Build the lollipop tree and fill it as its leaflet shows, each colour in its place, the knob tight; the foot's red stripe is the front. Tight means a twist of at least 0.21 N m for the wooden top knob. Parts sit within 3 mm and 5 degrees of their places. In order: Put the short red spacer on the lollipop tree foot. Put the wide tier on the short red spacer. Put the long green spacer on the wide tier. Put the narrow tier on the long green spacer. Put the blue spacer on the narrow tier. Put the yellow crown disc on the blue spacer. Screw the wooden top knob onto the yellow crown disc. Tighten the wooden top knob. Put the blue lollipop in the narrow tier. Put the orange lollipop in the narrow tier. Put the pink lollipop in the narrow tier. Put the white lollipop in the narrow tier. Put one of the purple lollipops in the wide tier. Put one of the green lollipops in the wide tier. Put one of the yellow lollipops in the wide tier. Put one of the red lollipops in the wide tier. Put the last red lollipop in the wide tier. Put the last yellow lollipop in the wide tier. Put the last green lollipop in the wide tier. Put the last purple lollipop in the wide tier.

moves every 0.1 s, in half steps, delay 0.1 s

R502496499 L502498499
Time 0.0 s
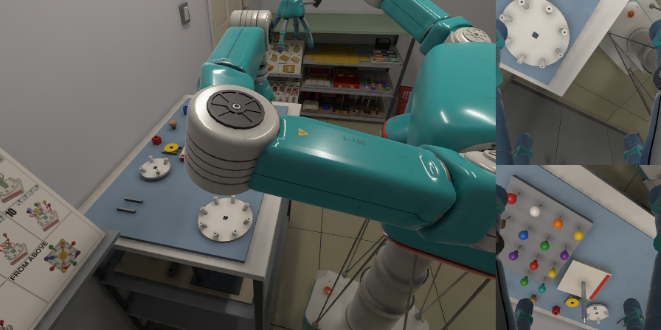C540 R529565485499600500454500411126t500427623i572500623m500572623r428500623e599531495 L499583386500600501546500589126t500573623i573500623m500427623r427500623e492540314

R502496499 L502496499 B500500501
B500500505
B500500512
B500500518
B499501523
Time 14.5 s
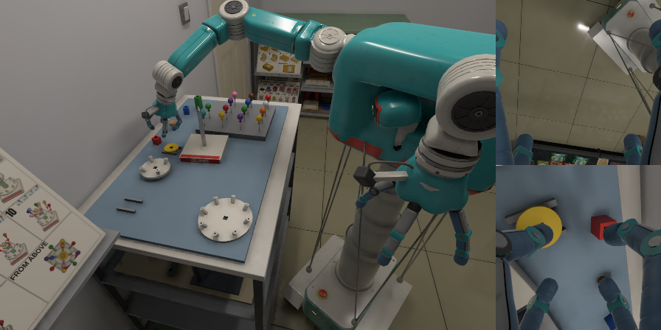C540 R418626461467593515475476594057t500465623i535500623m500535623r465500623e487549496 L555584317500600500430500571126t500573623i573500623m500427623r427500623e621540287

R489510522504482501500
R495504512
hold
hold
hold
hold
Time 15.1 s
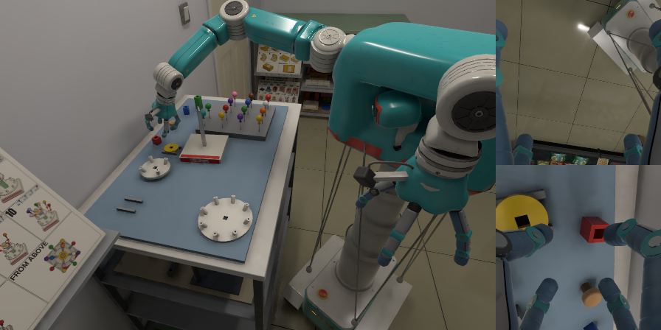C540 R416628464465593513465474590057t500465623i535500623m500535623r465500623e488549497 L555584317500600500430500571126t500573623i573500623m500427623r427500623e621540287

hold
R502494501
R502492501
hold
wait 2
Rt500517500r509500501
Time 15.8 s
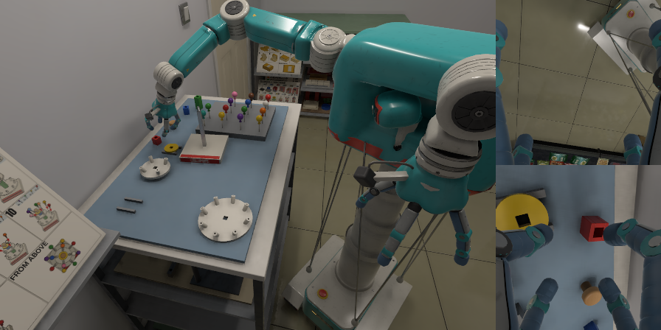C540 R416628464465593513465474590057t500465623i535500623m500535623r465500623e488549497 L555584317500600500430500571126t500573623i573500623m500427623r427500623e621540287

hold
Rr510500501
Rr511500499
Rr509500499
hold
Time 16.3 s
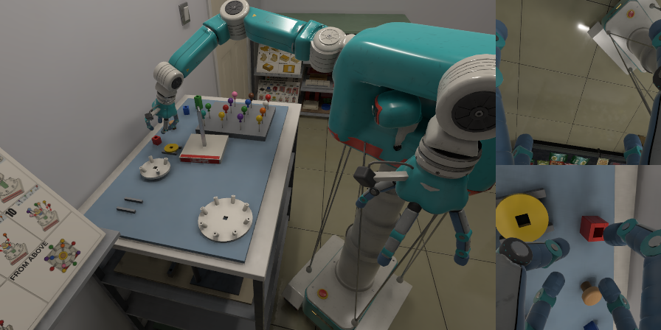C540 R416628464465593513465474590040t500482623i535500623m500535623r475500624e488549497 L555584317500600500430500571126t500573623i573500623m500427623r427500623e621540287

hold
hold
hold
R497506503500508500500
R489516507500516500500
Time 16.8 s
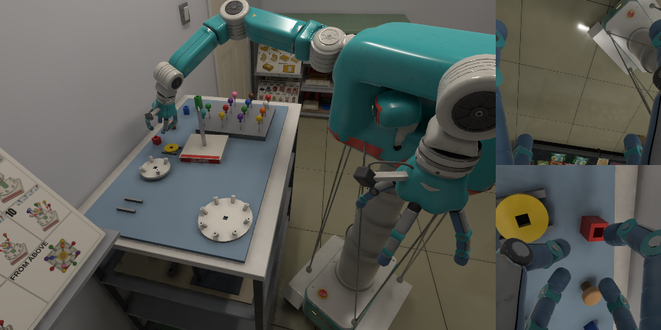C540 R416628464465593513465474590040t500482623i535500623m500535623r481500623e488549497 L555584317500600500430500571126t500573623i573500623m500427623r427500623e621540287

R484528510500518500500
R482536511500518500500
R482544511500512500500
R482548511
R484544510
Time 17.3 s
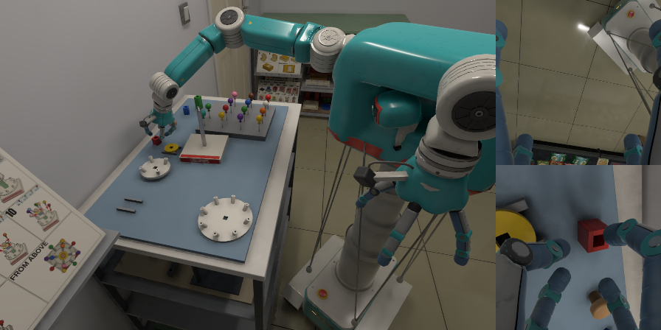C540 R412637466468593518478474594040t500482623i535500623m500535623r481500623e484555492 L555584317500600500430500571126t500573623i573500623m500427623r427500623e621540287

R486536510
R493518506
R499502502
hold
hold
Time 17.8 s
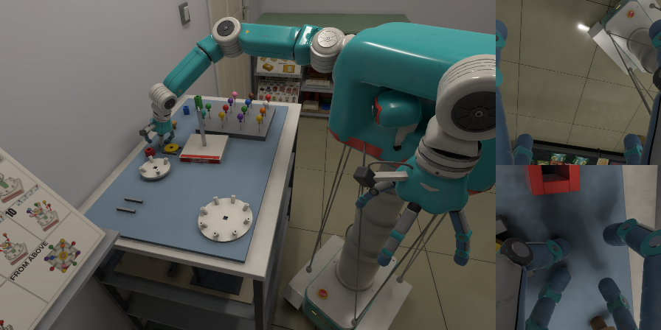C540 R409645468467593518479474594040t500482623i535500623m500535623r481500623e482560489 L555584317500600500430500571126t500573623i573500623m500427623r427500623e621540287

hold
hold
R509476495
R516454491
R519434485
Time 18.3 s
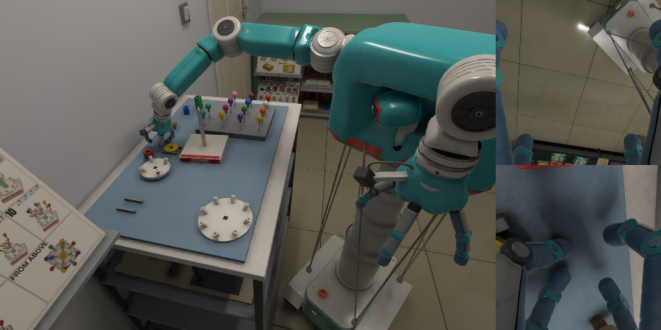C540 R410643467467593518479474594039t500482623i535500623m500535623r481500623e483558491 L555584317500600500430500571126t500573623i573500623m500427623r427500623e621540287

R520428480
R515438479
R507458481
R503478489
hold
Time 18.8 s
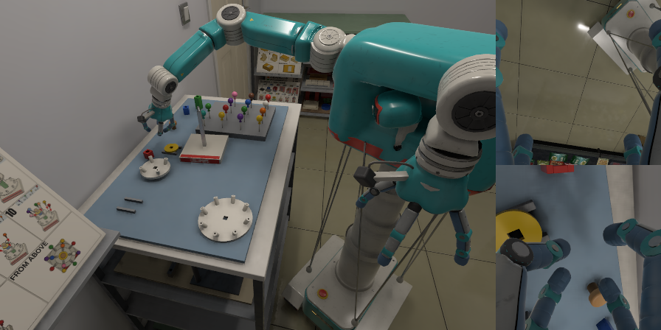C540 R413629463467593518479474594039t500482623i535500623m500535623r481500623e485552493 L555584317500600500430500571126t500573623i573500623m500427623r427500623e621540287

hold
R501496502
hold
R500496494498496501500
R501496479498490499500
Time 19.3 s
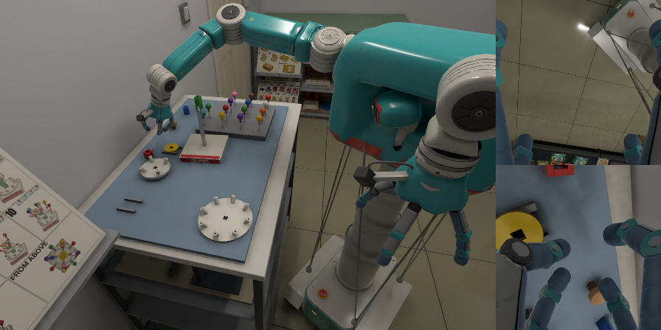C540 R413628462467593518478474594039t500482623i535500623m500535623r481500623e485552493 L555584317500600500430500571126t500573623i573500623m500427623r427500623e621540287

R503496464499484498500
R501496450499478498500
R501496444499474498500
R501494444499474498500
R502494452498478499500
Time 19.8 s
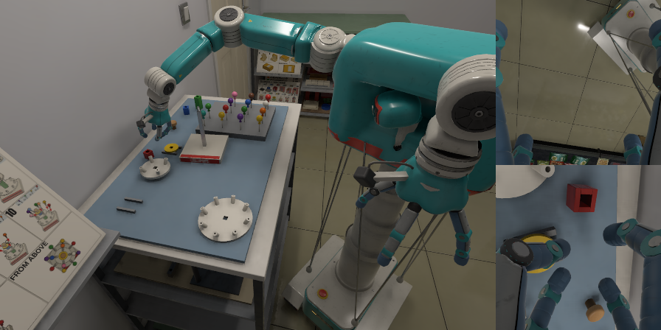C540 R413628451466593512463475589039t500482623i535500623m500535623r481500623e483553490 L555584317500600500430500571126t500573623i573500623m500427623r427500623e621540287

R501496467498484499500
R501498481499490498500
hold
hold
hold
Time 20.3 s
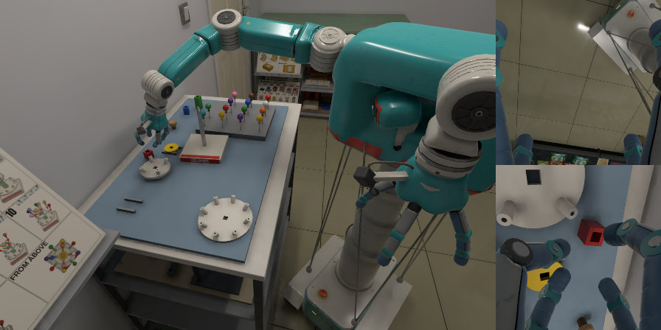C540 R413628443467594507451476584039t500482623i535500623m500535623r481500623e482554486 L555584317500600500430500571126t500573623i573500623m500427623r427500623e621540287

hold
R497498503499494498500t500491500i493500500m500493500r491500500
R491502506500486494500
R486504510501478489500
R480506512503474489500t500497500m500497500
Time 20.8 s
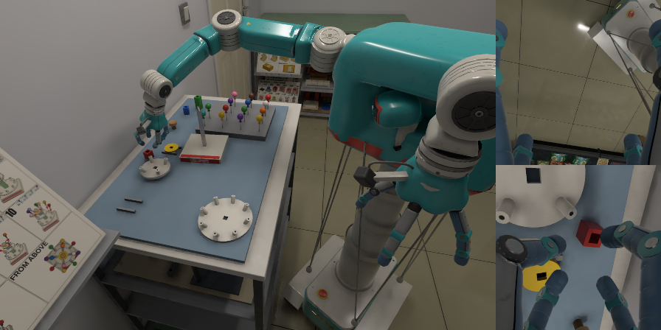C540 R412628444468595505446478581042t500476623i530500623m500531623r476500623e481555486 L555584317500600500430500571126t500573623i573500623m500427623r427500623e621540287

R478508512503470487500
R479508514503470487500
R479510514503470487500
R480510512503470487500
R484510509501472487500
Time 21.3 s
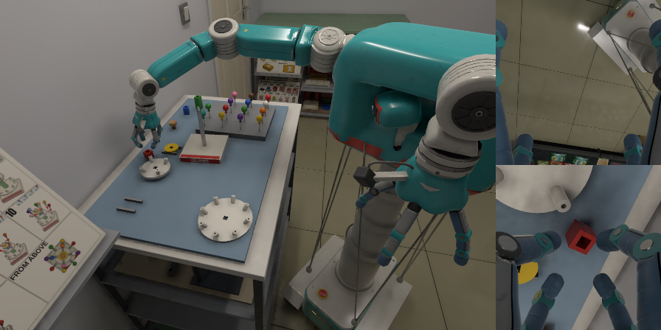C540 R407632447480598500424484563042t500473623i528500623m500528623r473500623e479560480 L555584317500600500430500571126t500573623i573500623m500427623r427500623e621540287

R486512508501476489500
R489526507502484493500
R495542505
R499542502
R501532502
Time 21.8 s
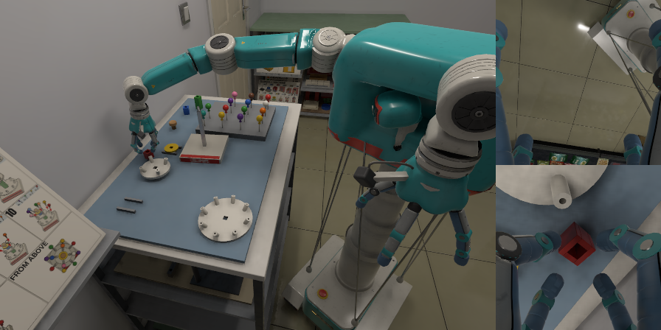C540 R403639449488599499413490548042t500473623i528500623m500528623r473500623e477568471 L555584316500600500430500571126t500573623i573500623m500427623r427500623e621540287

R501516502
hold
hold
hold
hold
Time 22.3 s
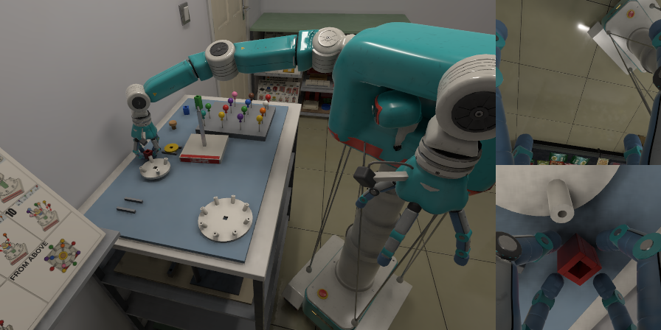C540 R403644449488599499413490548042t500473623i528500623m500528623r473500623e477572469 L555584317500600500430500571126t500573623i573500623m500427623r427500623e621540287

Rt500504500i496500500m500496500r504500500
Rt500511500i489500500m500488500r512500500
Rt500511500i489500500m500488500r512500500
Rt500510500i488500500m500489500r511500500
Rt500508497i488500495m500487495r512500495
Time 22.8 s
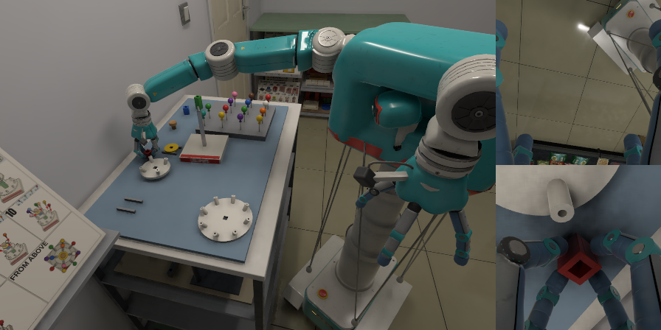C540 R403644449488599499413490548025t500481623i520500623m500520624r481500624e477572469 L555584317500600500430500571126t500573623i573500623m500427623r427500623e621540287

Rt500518489i473500483m500473482r526500483
Rt500527479i463500467m500462466r537500467
Rt500528479i463500467m500462466r537500467
Rt500522484i468500476m500468475r531500476
Rt500520487i472500480m500471479r528500480
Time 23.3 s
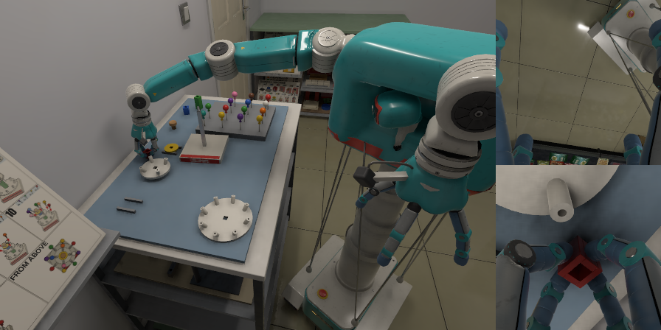C540 R403644449488599499413490548017t500485622i516500622m500516622r485500622e477572469 L555584317500600500430500571126t500573623i573500623m500427623r427500623e621540287

R501494502
R502480506
R502468516499498502500
R507474542499490502500
R511486565500482500500
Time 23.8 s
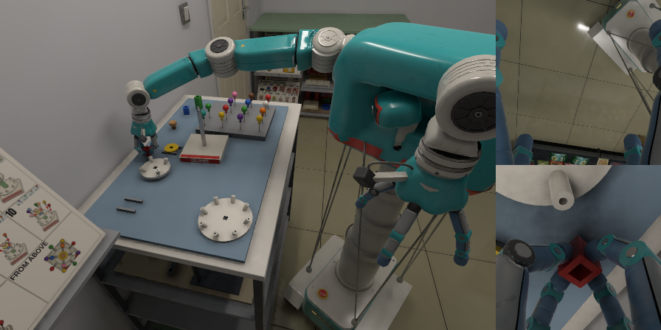C540 R403641450487599499413489548018t500485622i516500622m500516623r485500622e477569472 L555584316500600500430500571126t500573623i573500623m500427623r427500623e621540287

R515494577499480498500
R513496579500480500500
R512496575500480500500
R512498569500482500500
R510504553500486500500
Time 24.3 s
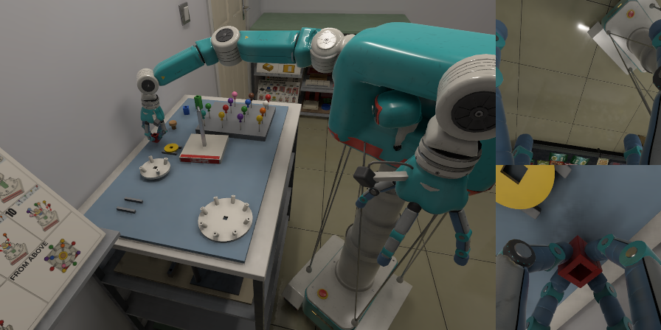C540 R406640470488599496406489531018t500485622i516500622m500516623r485500622e481566486 L555584317500600500430500571126t500573623i573500623m500427623r427500623e621540287

R507510535500492500500
R503514518500496500500
R502518506
hold
hold
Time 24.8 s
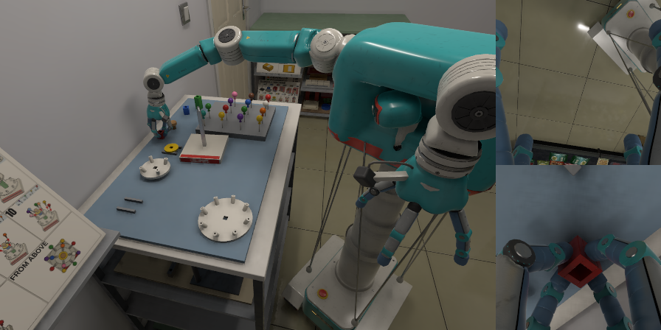C540 R408644478488599495404489524018t500485622i516500622m500516623r485500622e482568489 L555584317500600500430500571126t500573623i573500623m500427623r427500623e621540287

hold
Rt500515491i477500486m500477485r522500486
Rt500505497i492500496m500491496r508500496
Rt500499500i501500500m500501500r499500500
Rt500498500i502500500m500502500r498500500
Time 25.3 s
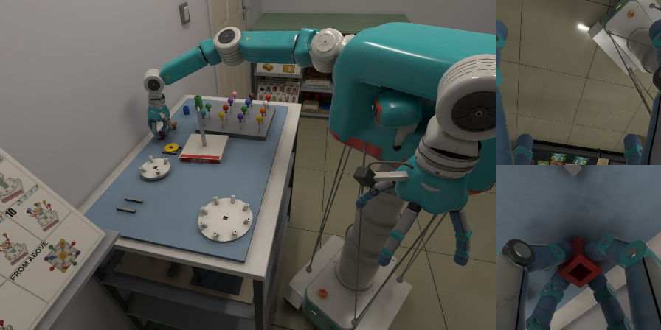C540 R408644478488599496404489524020t500484622i517500622m500517623r484500623e482568490 L555584317500600500430500571126t500573623i573500623m500427623r427500623e621540287

Rt500497500i503500500m500503500r497500500
Rt500496500i503500500m500503500r497500500
Rt500488500i512500500m500512500r487500500
Rt500485501i515500500m500515500r484500500
Rm500513500
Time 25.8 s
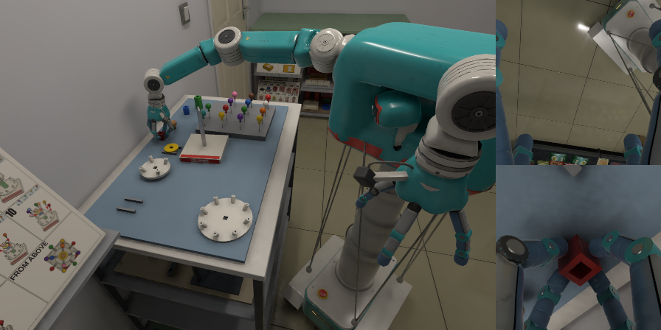C540 R408644478488599496404489524031t500477622i522500623m500522623r479500623e482568490 L555584317500600500430500571126t500573623i573500623m500427623r427500623e621540287

hold
Rt500497500
hold
hold
hold
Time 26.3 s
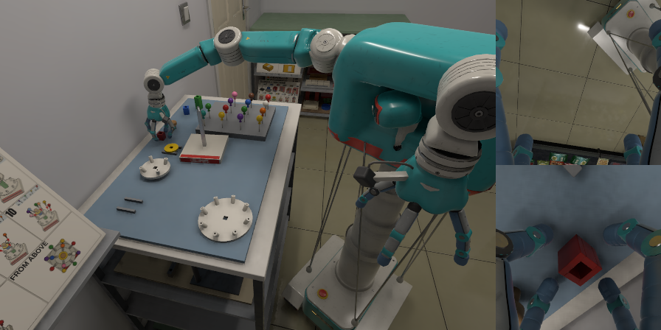C540 R408644478488599496404489524056t500465623i535500623m500535623r466500623e482568490 L555584317500600500430500571126t500573623i573500623m500427623r427500623e621540287

R500494500
R502476501e499480502
R504456501500502500500
R508452498499510504500r499500500
R513462494498518507500
